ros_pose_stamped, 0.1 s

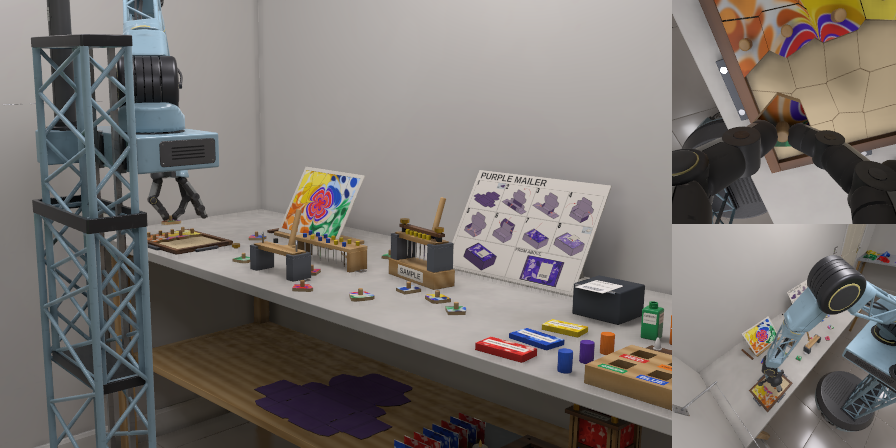R 392 564 108, 0 -1 -100, 96 -27 0, 7, tips 0 -17 175, 30 97 176, 0 13 178, -30 97 176. Camera -823 -1824 583, 61 77 -19, 79 -62 0
pose: {position: {x: 0.3922, y: 0.5642, z: 0.1079}, orientation: {x: 0.797, y: 0.603, z: -0.004, w: 0.001}}
gripper: {position: 0.0068}
thumb: {thumb_x: 0.0000, thumb_y: -0.0175, thumb_z: 0.1753}
index: {index_x: 0.0303, index_y: 0.0970, index_z: 0.1757}
middle: {middle_x: 0.0000, middle_y: 0.0126, middle_z: 0.1778}
ring: {ring_x: -0.0303, ring_y: 0.0972, ring_z: 0.1757}

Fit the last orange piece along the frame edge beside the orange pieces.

pose: {position: {x: 0.3851, y: 0.5894, z: 0.0716}, orientation: {x: 0.823, y: 0.568, z: 0.001, w: 0.000}}
gripper: {position: 0.0000}
thumb: {thumb_x: 0.0000, thumb_y: -0.0110, thumb_z: 0.1730}
index: {index_x: 0.0303, index_y: 0.0967, index_z: 0.1759}
middle: {middle_x: 0.0000, middle_y: 0.0008, middle_z: 0.1734}
ring: {ring_x: -0.0303, ring_y: 0.0968, ring_z: 0.1759}
